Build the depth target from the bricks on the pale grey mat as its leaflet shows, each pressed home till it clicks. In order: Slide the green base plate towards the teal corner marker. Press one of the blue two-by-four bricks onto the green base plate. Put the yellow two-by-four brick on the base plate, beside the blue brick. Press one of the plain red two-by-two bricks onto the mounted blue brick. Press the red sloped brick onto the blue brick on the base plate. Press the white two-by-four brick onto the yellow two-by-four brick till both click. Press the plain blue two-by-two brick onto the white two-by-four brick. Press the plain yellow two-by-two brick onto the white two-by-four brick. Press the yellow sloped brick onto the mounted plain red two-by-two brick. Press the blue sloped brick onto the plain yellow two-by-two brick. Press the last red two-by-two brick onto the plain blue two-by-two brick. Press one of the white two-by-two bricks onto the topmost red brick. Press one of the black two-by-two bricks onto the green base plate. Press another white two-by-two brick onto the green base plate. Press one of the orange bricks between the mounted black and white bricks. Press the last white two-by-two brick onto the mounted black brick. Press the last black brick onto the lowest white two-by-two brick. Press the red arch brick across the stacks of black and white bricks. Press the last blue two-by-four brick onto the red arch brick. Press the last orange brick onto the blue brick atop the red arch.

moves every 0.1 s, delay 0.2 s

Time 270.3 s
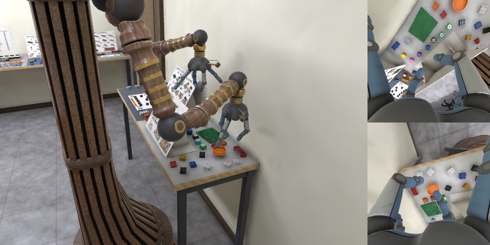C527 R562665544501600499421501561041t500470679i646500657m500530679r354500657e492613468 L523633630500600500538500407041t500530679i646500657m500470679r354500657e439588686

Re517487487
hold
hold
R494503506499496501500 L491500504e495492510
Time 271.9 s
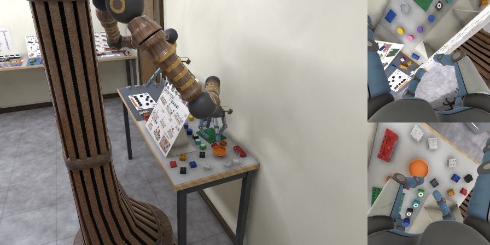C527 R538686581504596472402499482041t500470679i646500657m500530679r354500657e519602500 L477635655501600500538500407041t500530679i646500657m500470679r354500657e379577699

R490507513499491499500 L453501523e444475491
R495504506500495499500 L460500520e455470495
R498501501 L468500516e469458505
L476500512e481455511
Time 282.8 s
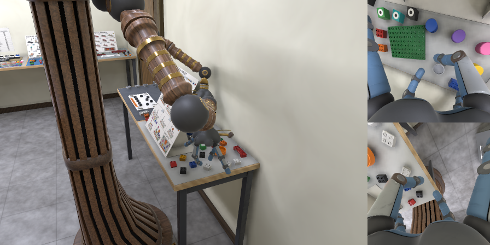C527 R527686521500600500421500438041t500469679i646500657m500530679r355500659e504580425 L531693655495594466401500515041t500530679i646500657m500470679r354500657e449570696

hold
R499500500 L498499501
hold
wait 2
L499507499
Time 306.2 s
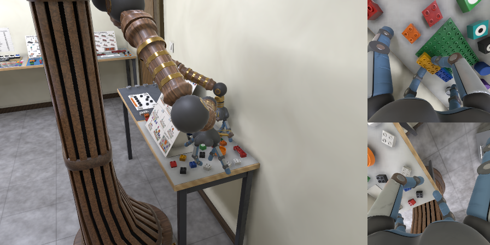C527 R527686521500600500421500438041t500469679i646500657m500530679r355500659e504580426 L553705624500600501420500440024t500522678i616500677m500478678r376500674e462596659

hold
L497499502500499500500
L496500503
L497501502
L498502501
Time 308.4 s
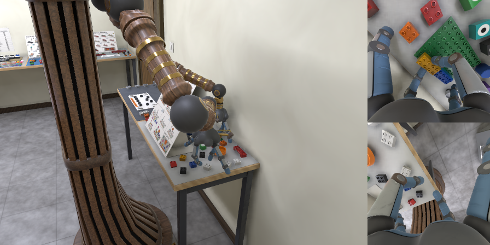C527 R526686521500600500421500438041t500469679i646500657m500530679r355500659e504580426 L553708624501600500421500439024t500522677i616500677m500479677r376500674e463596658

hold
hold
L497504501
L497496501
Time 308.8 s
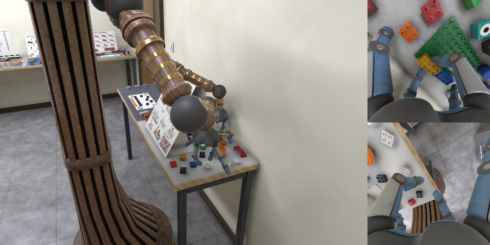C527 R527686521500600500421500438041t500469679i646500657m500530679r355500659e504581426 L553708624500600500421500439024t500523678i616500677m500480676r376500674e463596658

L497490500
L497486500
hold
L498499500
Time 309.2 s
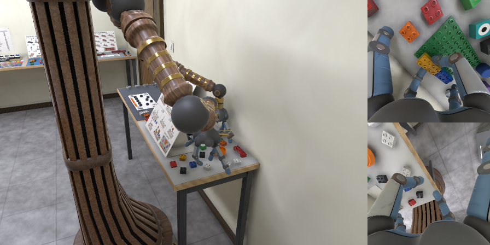C527 R527686521500600500421500438041t500469679i646500657m500530679r355500659e504581426 L553706624500600500421500439024t500523678i616500677m500480677r376500674e461597660

hold
hold
hold
hold
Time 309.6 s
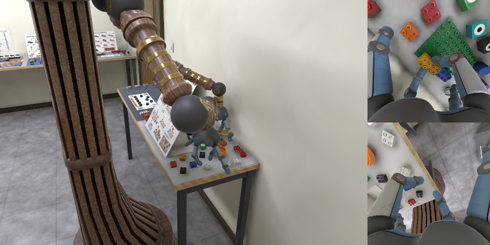C527 R527686521500600500421500438041t500469679i646500657m500530679r355500659e504580426 L552705624500600500421500439024t500523678i616500677m500480677r376500674e461596660

L499500502
L499501502500501499500
L500503501
L499505501
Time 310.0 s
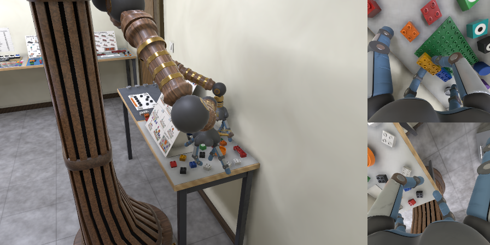C527 R527686521500600500421500438041t500469679i646500657m500530679r355500659e504580426 L552705625500600500421500439024t500523678i616500677m500480677r376500674e461596660

L499504500
L499502500
hold
hold
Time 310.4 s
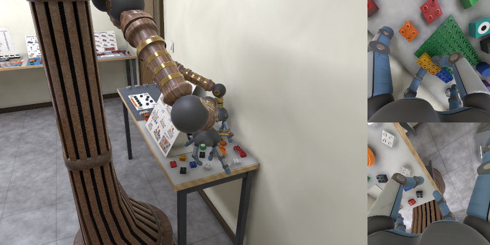C527 R527686521500600500421500438041t500469679i646500657m500530679r355500659e504580426 L553707625501600500420501440024t500523678i616500677m500480677r376500674e462597659

hold
L498500501500499500500
hold
L498501501
L498503500
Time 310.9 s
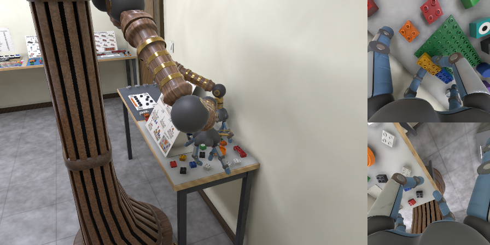C527 R527686521500600500421500438041t500469679i646500657m500530679r355500659e504580426 L553707625501600500421501439024t500523678i616500677m500480677r376500674e461597659

L498505500
L498508500
L498512500
L498516500
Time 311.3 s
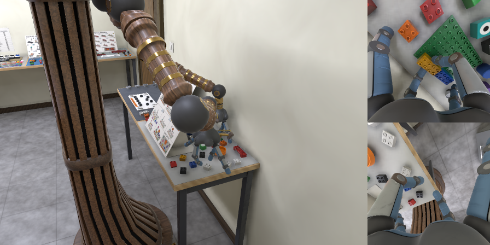C527 R527686521500600500421500438041t500469679i646500657m500530679r355500659e504580426 L552708625501600500421501439024t500523678i616500677m500480677r376500674e462597658

L499517501
hold
hold
L498516501
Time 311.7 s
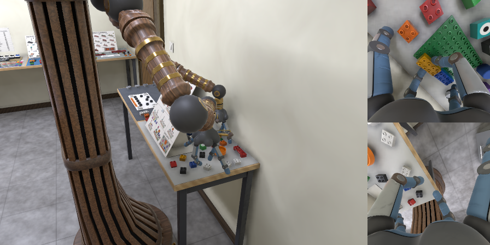C527 R526686521500600500421500438041t500469679i646500657m500530679r355500659e504581426 L552709625500600499421499439024t500522677i616500677m499479677r376500674e463597657

L498514501
L498507500e499500500
L498499500
L498492500
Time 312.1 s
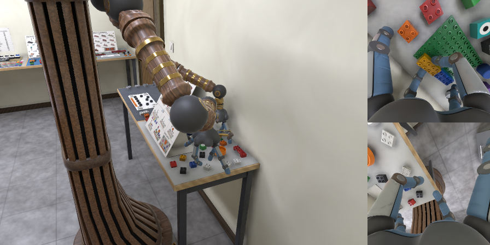C527 R527686521500600500421500438041t500469679i646500657m500530679r355500659e504581426 L552709625500600499421499439024t500522677i616500677m499479677r376500674e463596658

L498488500
hold
L498498500
L499501500
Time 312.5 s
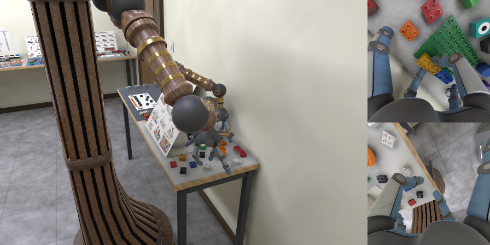C527 R527686521500600500421500438041t500469679i646500657m500530679r355500659e504580426 L553706625501600500421500439024t500523678i616500677m500479677r376500674e461597660

hold
L499500500
hold
hold
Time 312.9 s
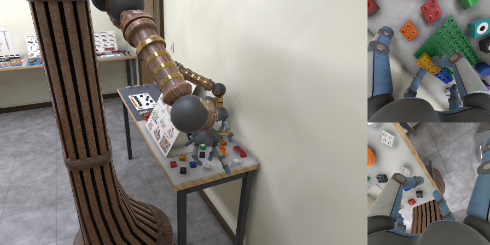C527 R527686521500600500421500438041t500469679i646500657m500530679r355500659e504580426 L552706625501600500421501439024t500523678i616500677m500479677r376500674e461597660

hold
L498500500501500499500
L498501500502500499500
L498502500
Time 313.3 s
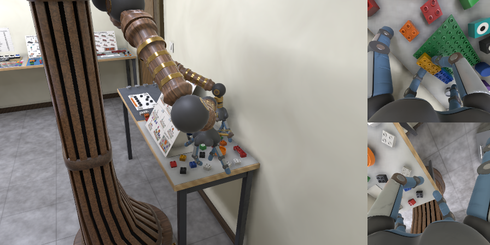C527 R527686521500600500421500438041t500469679i646500657m500530679r355500659e504580426 L552706625501600501421502439024t500523678i616500677m500479677r376500674e461597660

L498503501
L499505501
L499507501
L498510501
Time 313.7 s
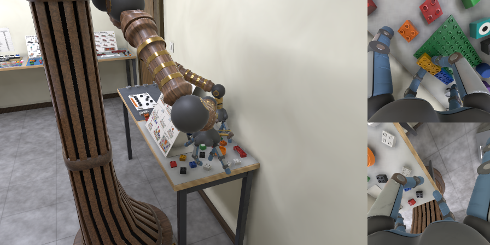C527 R527686521500600500421500438041t500469679i646500657m500530679r355500659e504580426 L552708625501600502421502439024t500522677i616500677m499478678r376500674e461597659

L498513501500500499500
L498513501
hold
hold
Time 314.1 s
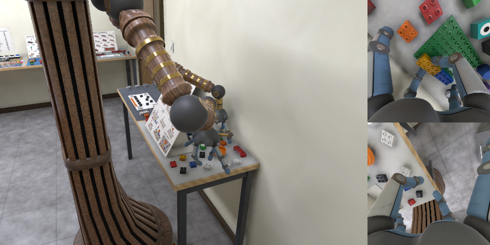C527 R526686521500600500421500438041t500469679i646500657m500530679r355500659e504580426 L552709625502600501421502439024t500521676i616500677m499478678r376500674e461597658

hold
L498508501
L498503501t500478487m500534478r496500498e501499501
L498501501t500492496m500513494r499500499e501499502
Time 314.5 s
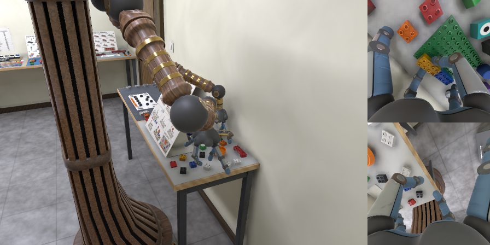C527 R527686521500600500421500438041t500469679i646500657m500530679r355500659e504581426 L552709625501600501421502439024t500522677i616500677m499478678r376500674e461597658

L498500501t500500499m500499500r501500500
Lt500501499r501500501
Lt500501499m500498500
Lt500501500m500498500
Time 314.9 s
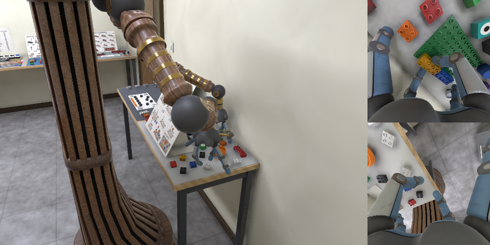C527 R527686521500600500421500438041t500469679i646500657m500530679r355500659e504581426 L552708625502600502421502439028t500524677i616500677m499476678r376500674e461597659

L499498500t500503500i504500498m500496499r499500499
L498491500t500504501m500496500r498500499
L497483499t500503500i505500498m500497500r496500498
L490481494499500501500t500501501i515500491m500498501r489500492
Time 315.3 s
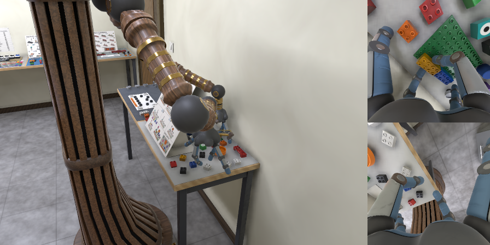C527 R527686521500600500421500438041t500469679i646500657m500530679r355500659e504580426 L552707625502600502421503439034t500527677i618500676m499473678r375500673e460597660

L484483490t500501501i518500489r487500490
L485489490499500501500t500502502i516500489m500498501r490500492
L489494493499499502500i514500490r490500493e499499502
L494497496i510500492
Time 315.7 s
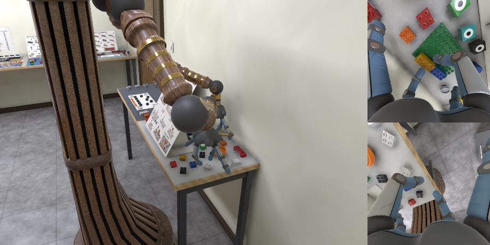C527 R527686521500600500421500438041t500469679i646500657m500530679r355500659e504580426 L547700621501600501421501439038t500529678i635500666m499471679r367500668e456598663

Li508500494r487500489
Lr490500491
Lr492500493
L498501501
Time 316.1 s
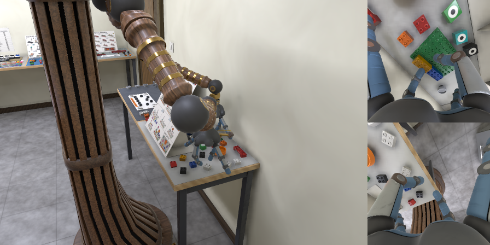C527 R527686521500600500421500438041t500469679i646500657m500530679r355500659e504580426 L546699620500600500421500439041t500530679i646500658m499470679r359500662e456598663

L498507501r497500497
L499512501r496500496
L500511501
L500508501
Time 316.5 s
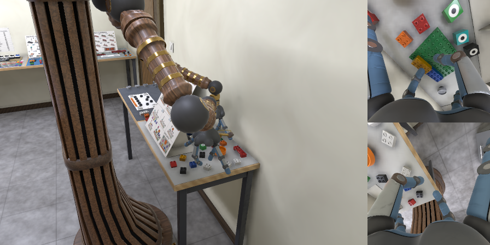C527 R527686521500600500421500438041t500469679i646500657m500530679r355500659e504580426 L546702620499600500421500438041t500530679i646500658m499470679r358500661e456598662

L498511499m501498501
L497515499m502496503
L496516499m503493505
L495518498m503490507
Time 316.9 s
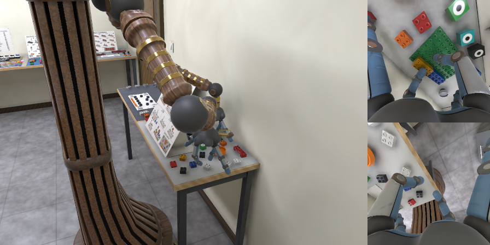C527 R527686521500600500421500438041t500469679i646500657m500530679r355500659e504580426 L547705621501600501421502438033t500530679i646500658m498477673r358500661e457599660

Lm503487509
Lm504484511
L492511496m504481513
L492507496m505479514
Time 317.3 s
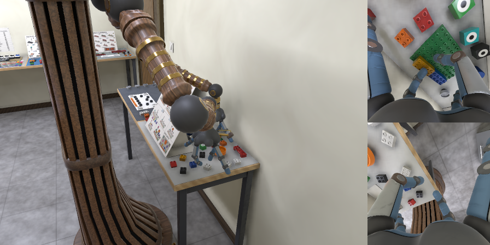C527 R527686521500600500421500438041t500469679i646500657m500530679r355500659e504581426 L548706621502600502421503438031t500530679i646500658m498479671r358500661e457599660

L493503497m505477513e501499501
L495499498m505476512
L497492499m506477510
L499486500m505478508
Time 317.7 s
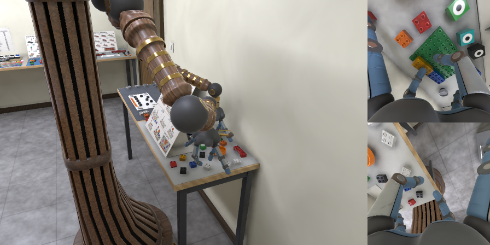C527 R527686521500600500421500438041t500469679i646500657m500530679r355500659e504581426 L546703620501600502421502438037t500530679i646500658m499474678r358500661e456599662

L499488501m500501499
Lm497513494
Lm497515494
L498499500m498510495
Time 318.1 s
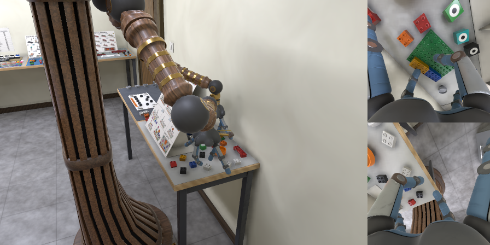C527 R527686521500600500421500438041t500469679i646500657m500530679r355500659e504581426 L546700620500600500421500438051t500530679i646500658m502460684r358500661e456598663

L499500501
L502505503
L505509504
L503509503
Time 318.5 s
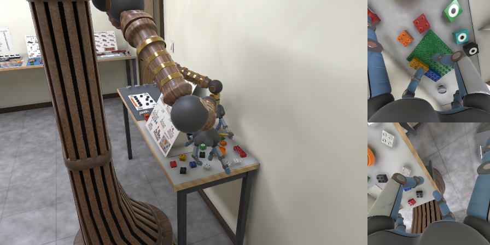C527 R527686521500600500421500438041t500469679i646500657m500530679r355500659e504580426 L547701621500600500421500438041t500530679i646500658m501470679r358500661e456598662

L500507501
L499509501
L498514500e504500494
L496519499m500497503e505501493
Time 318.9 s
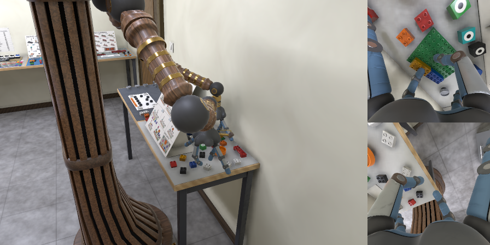C527 R527686521500600500421500438041t500469679i646500657m500530679r355500659e504580426 L548704622500600500421500438038t500530679i646500658m500472677r358500661e458598661

L495521498m500494505e504503491
L493520497m500491508e503504491
L492516497m501485512
L497504501m500482510
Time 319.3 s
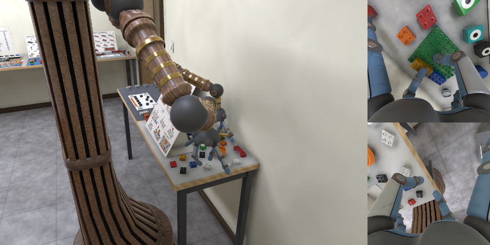C527 R527686521500600500421500438041t500469679i646500657m500530679r355500659e504581426 L548708621501600501421502439029t500530679i646500658m500481673r357500661e459598659

L498494502t500503501m499481509
L499489502t500505502m499482507
L498484500t500502500m500492502
L498479500t500501500m500504497
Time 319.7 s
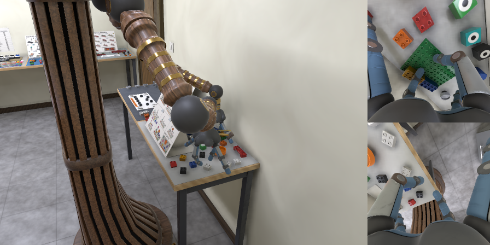C527 R527686521500600500421500438041t500469679i646500657m500530679r355500659e504581426 L548706622500600500421500438047t500530679i646500658m500463683r357500661e458599660

L498479501t500499500m500508496
L499487500
Lm500504498
hold
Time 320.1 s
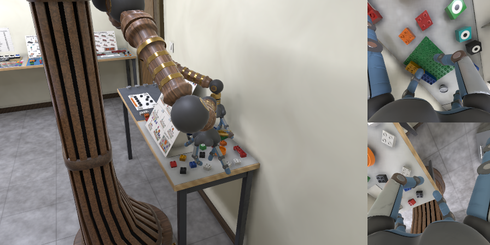C527 R527686521500600500421500438041t500469679i646500657m500530679r355500659e504580426 L548699622500600500421500438043t500530679i646500658m500468680r357500661e457598663

L499500501
R498499500 L499499500t500502500m500499500
R496499495 L502497497498500498500e502497501
R493499488 L506496492496500496500
